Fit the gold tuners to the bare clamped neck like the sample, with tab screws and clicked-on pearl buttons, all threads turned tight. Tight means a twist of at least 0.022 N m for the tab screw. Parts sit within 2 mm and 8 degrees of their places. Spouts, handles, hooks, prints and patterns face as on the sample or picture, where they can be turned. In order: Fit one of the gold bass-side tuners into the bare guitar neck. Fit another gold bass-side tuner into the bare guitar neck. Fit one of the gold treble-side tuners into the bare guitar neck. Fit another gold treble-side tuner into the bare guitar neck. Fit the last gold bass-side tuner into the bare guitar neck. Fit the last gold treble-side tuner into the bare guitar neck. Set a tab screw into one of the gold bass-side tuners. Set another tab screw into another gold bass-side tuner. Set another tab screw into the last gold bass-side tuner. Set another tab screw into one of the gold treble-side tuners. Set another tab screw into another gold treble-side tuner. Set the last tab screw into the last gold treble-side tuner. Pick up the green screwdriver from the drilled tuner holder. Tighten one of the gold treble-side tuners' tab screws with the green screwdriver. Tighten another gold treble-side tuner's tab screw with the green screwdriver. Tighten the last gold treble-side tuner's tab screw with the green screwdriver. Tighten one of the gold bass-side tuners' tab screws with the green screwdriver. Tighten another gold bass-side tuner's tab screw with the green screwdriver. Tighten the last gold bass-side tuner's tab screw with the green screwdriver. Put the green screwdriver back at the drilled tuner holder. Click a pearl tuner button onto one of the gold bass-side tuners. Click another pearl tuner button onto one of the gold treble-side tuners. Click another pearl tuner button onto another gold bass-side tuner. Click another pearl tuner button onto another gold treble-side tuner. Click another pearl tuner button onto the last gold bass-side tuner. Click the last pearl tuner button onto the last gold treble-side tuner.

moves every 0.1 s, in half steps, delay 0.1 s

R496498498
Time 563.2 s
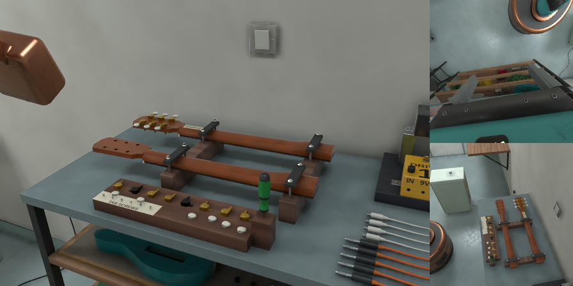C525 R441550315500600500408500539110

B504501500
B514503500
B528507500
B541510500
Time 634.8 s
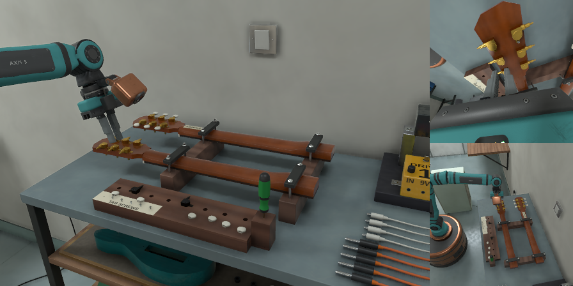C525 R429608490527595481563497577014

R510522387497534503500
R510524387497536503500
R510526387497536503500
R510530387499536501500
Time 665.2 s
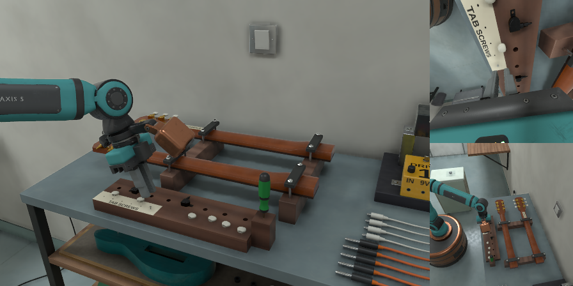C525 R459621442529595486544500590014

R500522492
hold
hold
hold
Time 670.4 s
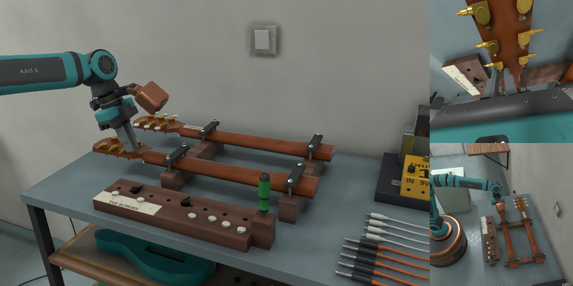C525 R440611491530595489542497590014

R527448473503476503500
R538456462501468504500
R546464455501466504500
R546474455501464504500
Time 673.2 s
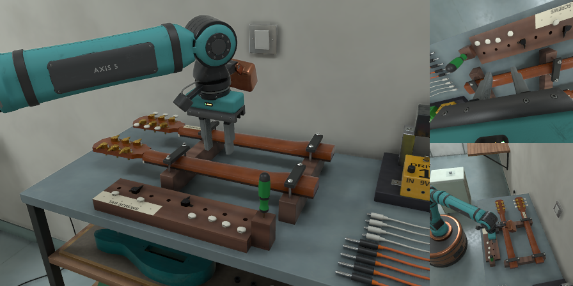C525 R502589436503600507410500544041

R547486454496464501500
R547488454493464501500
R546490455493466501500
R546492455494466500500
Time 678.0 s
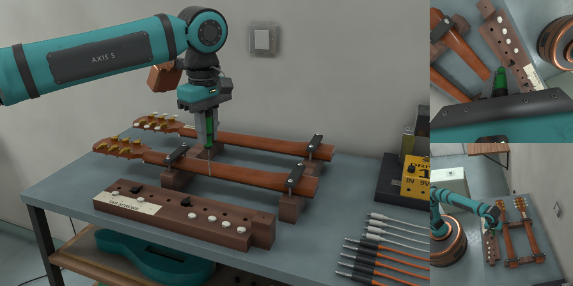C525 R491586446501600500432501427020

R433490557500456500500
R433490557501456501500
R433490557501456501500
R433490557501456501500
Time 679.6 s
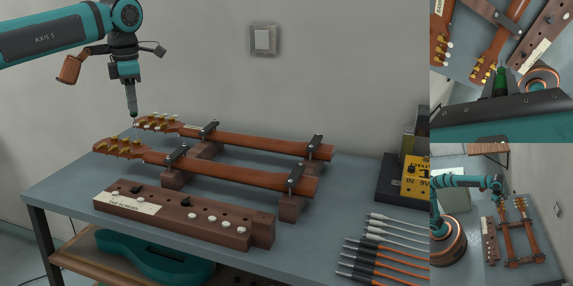C525 R443583488500600500537500407020

R465522527500476500500
R477526516500484500500
R488522508
R494514503
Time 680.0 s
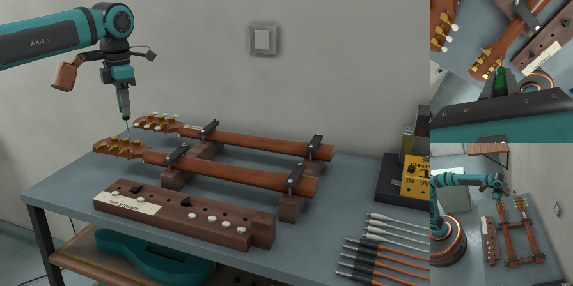C525 R438587492500600500548500412020

hold
hold
hold
R500498497
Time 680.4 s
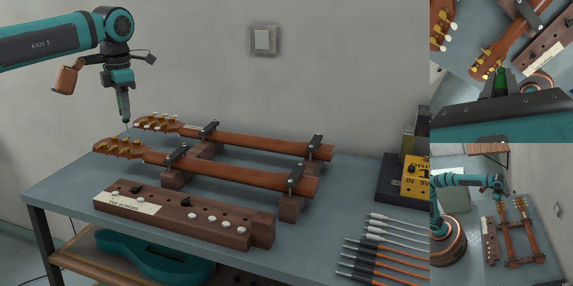C525 R438588492500600500548500412020

R502502496
R502506496
R499508496
hold
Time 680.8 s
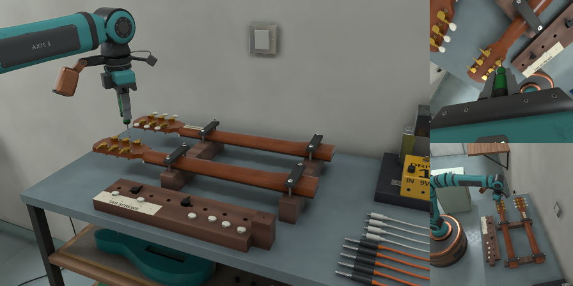C525 R438590492500600500548500412020

hold
hold
R497500500500530500500
R497500500500564500500
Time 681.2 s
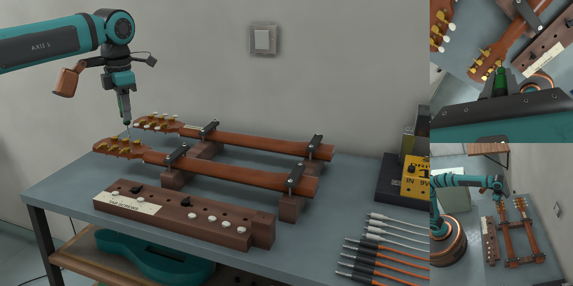C525 R438590492500600500544501410020

R497500500500598500500
R497500500500618500500
R497500500500628500500
R497500500500630500500
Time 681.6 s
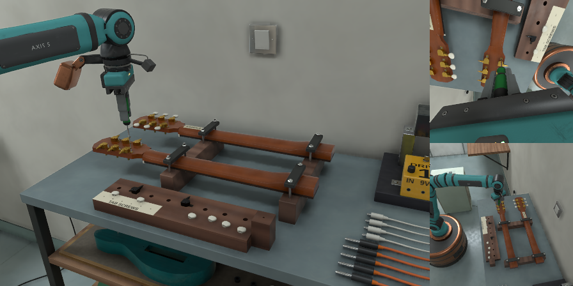C525 R438590492500600500476500403020

R497500500501630499500
R499500499501630499500
R499500499501630499500
R499500499501630499500
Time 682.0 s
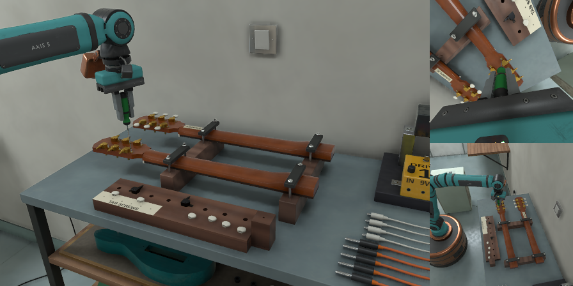C525 R438590492500600500412500452020

R499500499501630499500
R499500499500630500500
R499500499500630500500
R499500499499630499500
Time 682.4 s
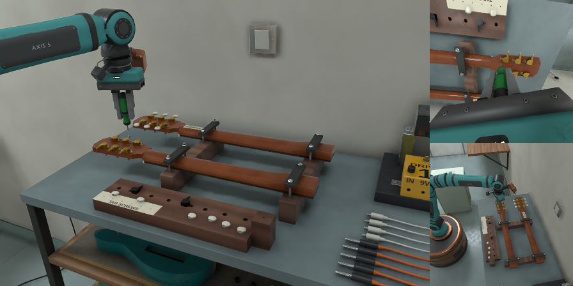C525 R439590492500600500405499532020

R496500498499630499500
R496500498499632499500
R496500498499632499500
R496500498499630499500
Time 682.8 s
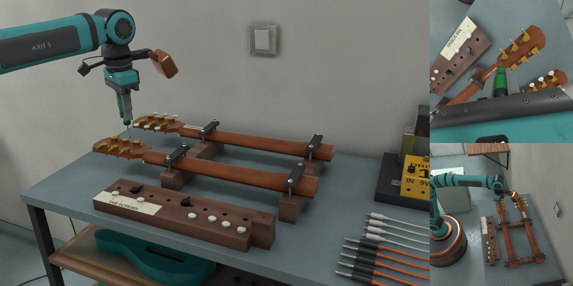C525 R439590492500600500461500592020

R497500497500630500500
R497500497500630500500
R496500498499630501500
R496500498499630501500
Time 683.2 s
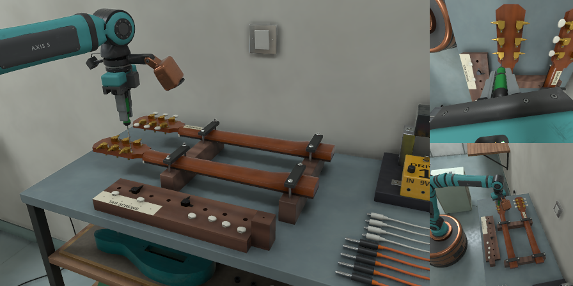C525 R439590492500600500541500591020

R496500498499630501500
R496500498499630501500
R497500500499630501500
R497500500499628501500
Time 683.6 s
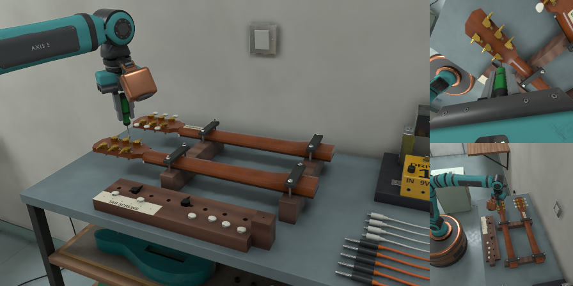C525 R438590492500600500595500530020

R497500500499614501500
R496500498501596501500
R496494498501560501500
R496488498501522501500
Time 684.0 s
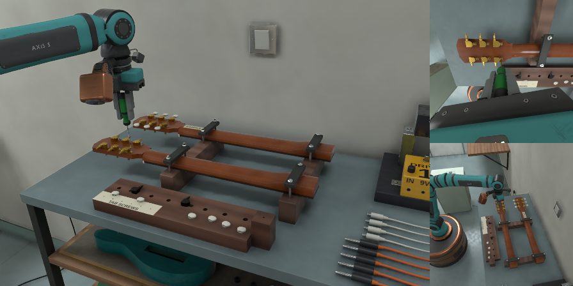C525 R438590492500600500595500469020

R497486500499476501500
R499490499500438500500
R499494499500404500500
R497496497501384499500
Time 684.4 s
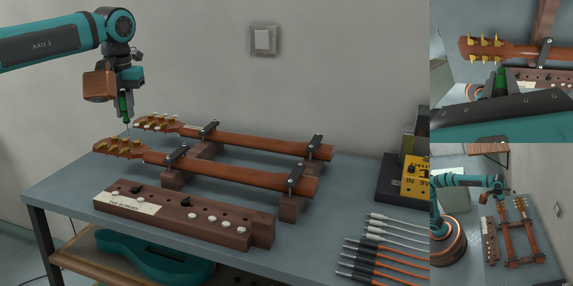C525 R438589492499600500600501500020

R497498500500374497500
R497498500500372497500
R497498500500372500500
R497496500500372500500
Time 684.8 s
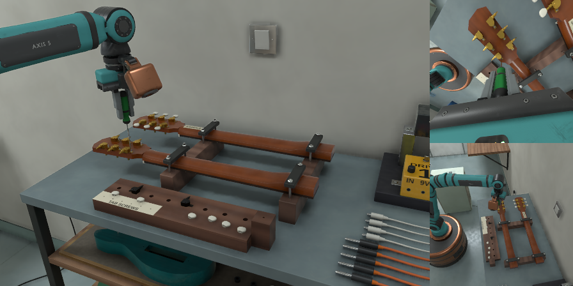C525 R438589492500600499569501573020

R497496500501370499500
R497496500501370499500
R496496498501370499500
R497498500500372500500
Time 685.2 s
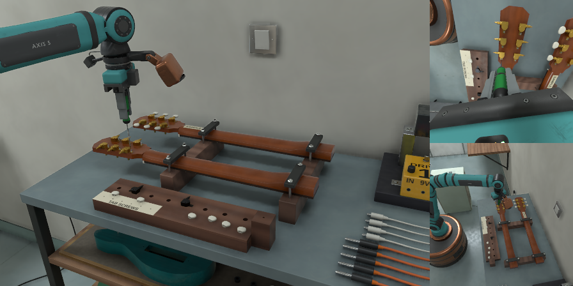C525 R438589492500600499492501600020

R497498500500372500500
R497498500500372500500
R496496498501370501500
R496496498501370501500
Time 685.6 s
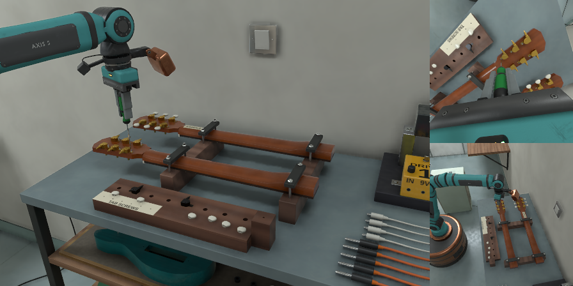C525 R438589492501600499421501561020

R499496499501370501500
R497496500500372500500
R497496500500372500500
R496498498500372500500
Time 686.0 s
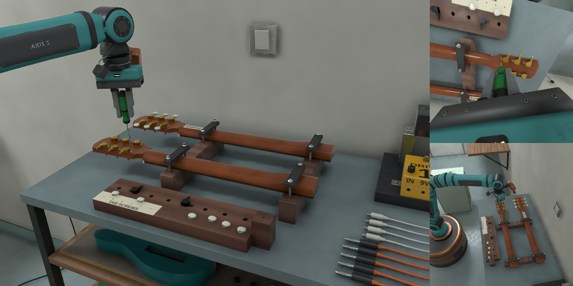C525 R438589492501600500401501483020

R496498498500370500500
R496498498500370500500
R497496500499370501500
R497498500499372501500
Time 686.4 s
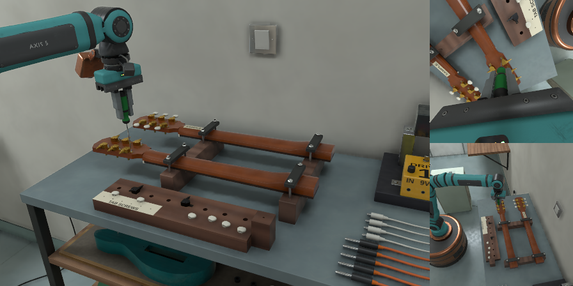C525 R438589492501600501447501416020

R499498499499372501500
R497496497500374500500
R497496497500386500500
R496496498500404500500
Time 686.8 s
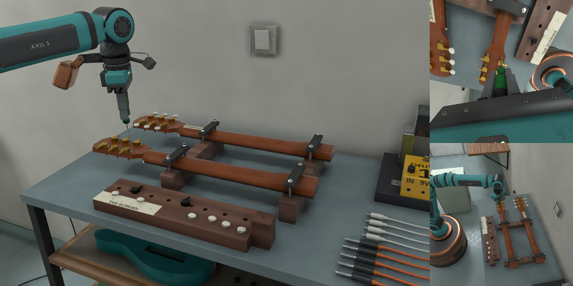C525 R438589492500600501523501403020

R497498500499440499500
hold
hold
R497496500500500500500
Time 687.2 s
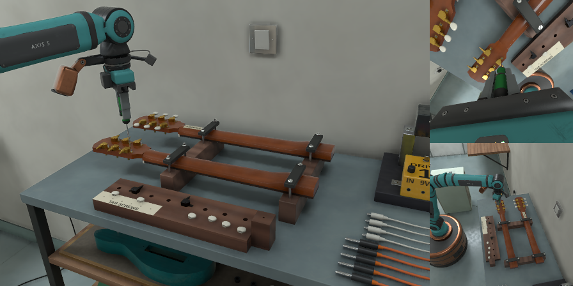C525 R438589492500600500548500412020

hold
hold
R499498496
R500500494
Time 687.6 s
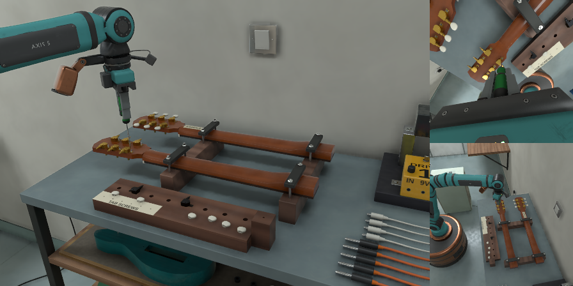C525 R438589492500600500548500412020

R500504494
R499506499
R497506500
hold
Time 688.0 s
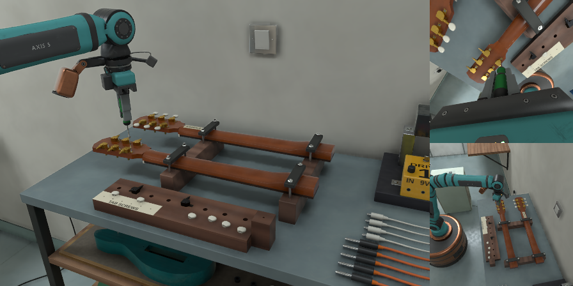C525 R438590492500600500548500412020

hold
R497500500500530500500
R497500500500564500500
R497500500500598500500
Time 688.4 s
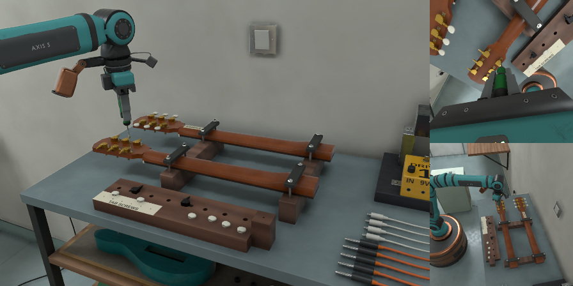C525 R438590492500600500532500405020

R497500500501616501500
R497500500503628500500
R497500500501630499500
R497500500501630499500
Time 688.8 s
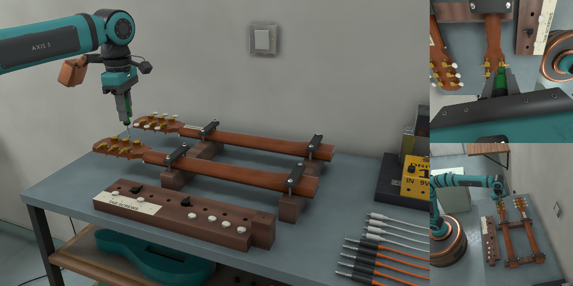C525 R438590492500600500457500410020

R499500499500630500500
R499500499503630500500
R499500499501630499500
R499500499501630499500
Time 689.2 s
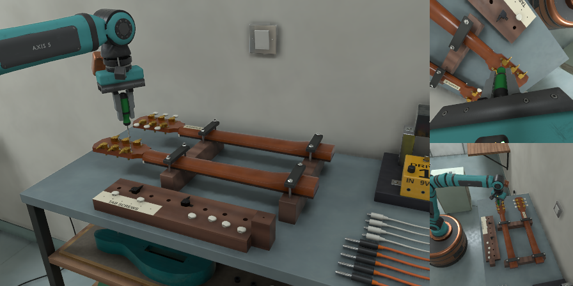C525 R438590492500600500404500471020

R499500499499630499500
R497500497500630500500
R497500497499630499500
R496500498499630499500
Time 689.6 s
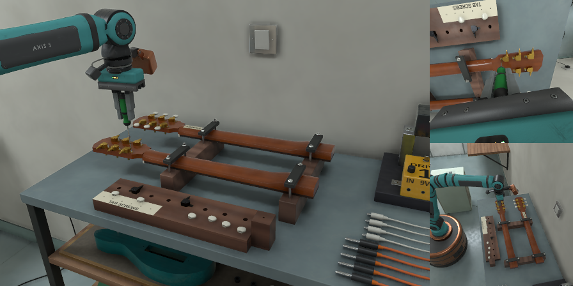C525 R439590492500600500414500552020

R496500498499630499500
R496500498499630499500
R497500497500630500500
R497500497499630501500
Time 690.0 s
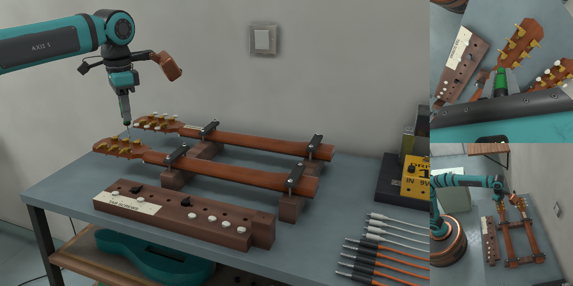C525 R439590492500600500481500598020

R496500498499630501500
R496500498497630500500
R496500498497628500500
R496500498499628501500
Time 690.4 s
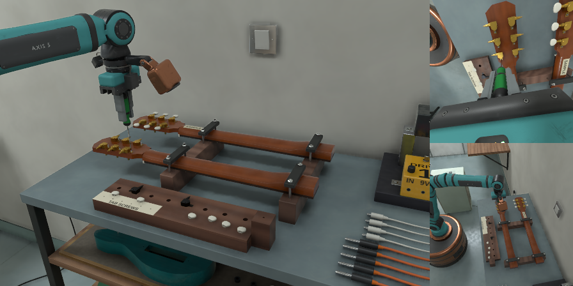C525 R439590492500600500560500580020

R496500498499630501500
R496500498499630501500
R496500498499626501500
R496500498500614503500
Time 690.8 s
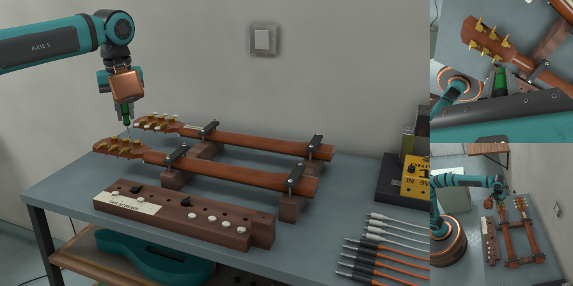C525 R438590492500600500599500510020

R497500500501596501500
R497494500501560501500
R497488500499522501500
R497486500500474500500
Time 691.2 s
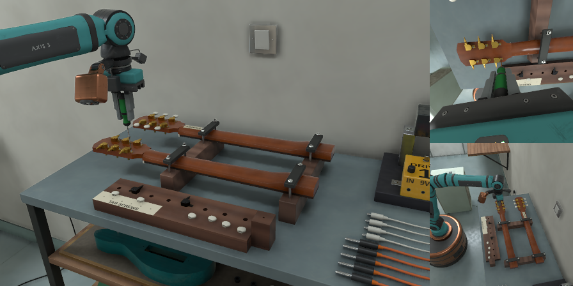C525 R438590492499600500594500467020

R497490497500436500500
R497494497500404500500
R499496499500386500500
R497498500501376499500
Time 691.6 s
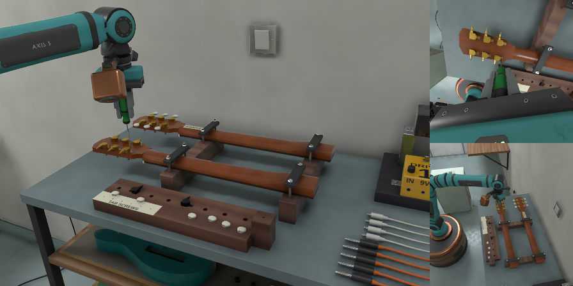C525 R439589492499600499598501519020

R497498500501372499500
R496496498501370499500
R497496500501370499500
R497496500500372500500
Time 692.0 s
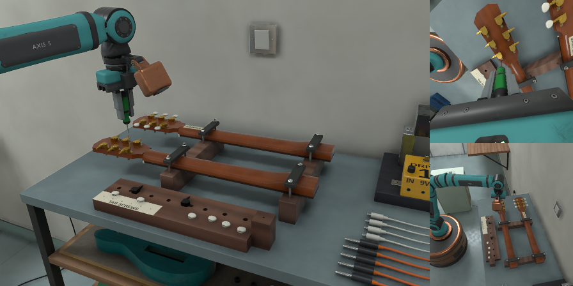C525 R438589492499600499552501585020

R497496500500372500500
R497498500501372499500
R496498498501370499500
R496496498501370499500
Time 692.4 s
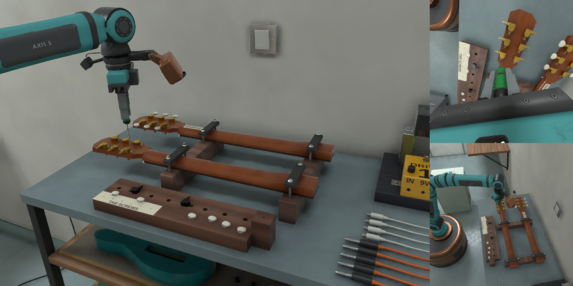C525 R438589492500600499472501596020

R497496500500370500500
R497498500500372500500
R497498500500372500500
R496496498501372501500
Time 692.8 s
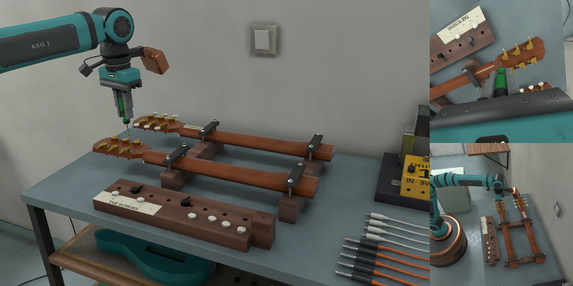C525 R438589492501600499410501544020

R499496499501370501500
R499498499500370500500
R497498500500370500500
R496496498500372500500
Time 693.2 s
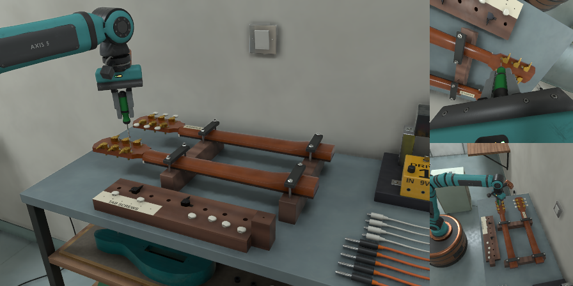C525 R438589492501600501407501463020

R496496498499372501500
R496498498499372501500
R497498500499370501500
R497498500500370500500
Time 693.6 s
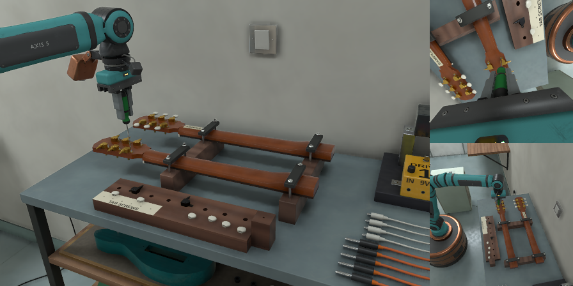C525 R438589492500600501465501406020

R497496497500374500500
R496496498499386499500
R496496498499404499500
R497498500499440499500
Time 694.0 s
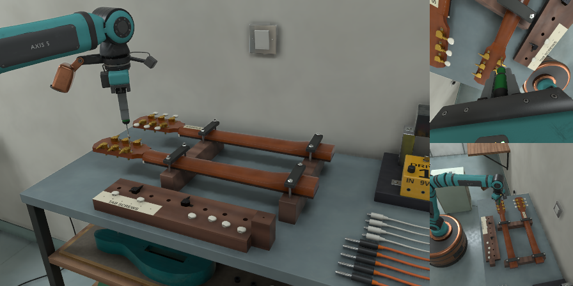C525 R438589492500600500537500407020

R499498499500474500500
R499496499500494500500
R497496500
hold
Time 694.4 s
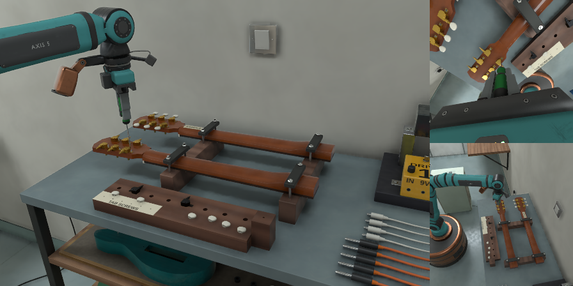C525 R438589492500600500548500412020

hold
hold
R499498496
R500500494
